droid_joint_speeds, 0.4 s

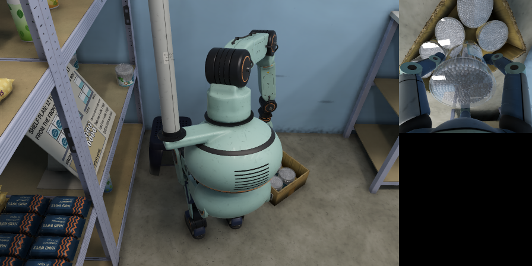R joints 43 85 78 57 11 -46, 271 -350 201, 0 -1 -100, 61 -79 1, 79, tips 0 -51 147, 39 22 146, -40 22 146. Torso joints 22. Base. Camera -855 369 1393, 71 -24 -66, -30 -95 2

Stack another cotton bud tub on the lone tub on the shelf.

[-0.15, -0.17, 0.17, -0.10, -0.03, 0.31, 0.55, 0.000, 0.000, 0.000, 0.000, 0.000, 0.000, 0.000, 0.000, 0.000, 0.000, 0.000, 0.000, 0.000]
